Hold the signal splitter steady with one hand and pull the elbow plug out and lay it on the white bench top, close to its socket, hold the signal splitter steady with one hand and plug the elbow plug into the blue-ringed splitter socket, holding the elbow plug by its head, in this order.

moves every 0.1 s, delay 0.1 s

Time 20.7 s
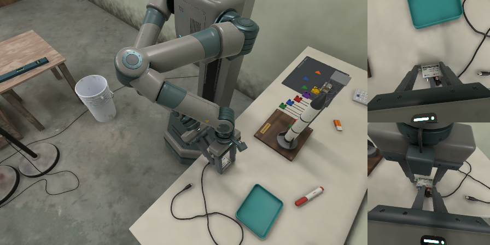C554 R537694340553562442426500432023e444661441 L548697337517597481427500432072e463600379

hold
R500499502500500500477
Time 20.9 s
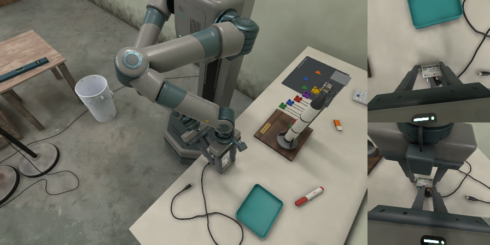C554 R537694340553561442426500432023e444661441 L548697337517597481427500432072e463600379

hold
hold
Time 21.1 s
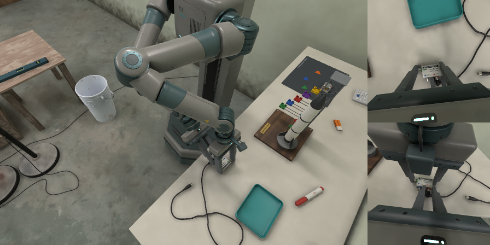C554 R537694340553561442426500432013e444661441 L548697337517597481427500432072e463600379

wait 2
R499499503 L501499500
R497500505 L501499500500499500500
R496500506 L502499499
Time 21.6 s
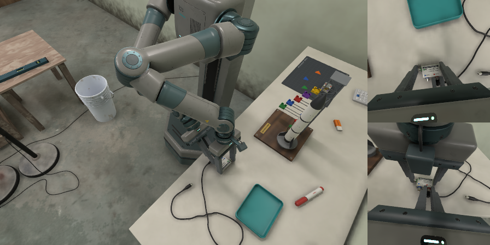C554 R537694340553561442426500432012e444661442 L548697337517597481427500432072e463600379

R495500507501500501500 L502499498
R494501509 L503499497
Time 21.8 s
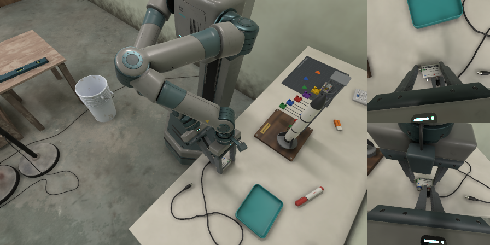C554 R537694341554561441426500432012e444661442 L548697337517597482427500432072e463600379

R492501510 Le501499498
R491501511 L503499497
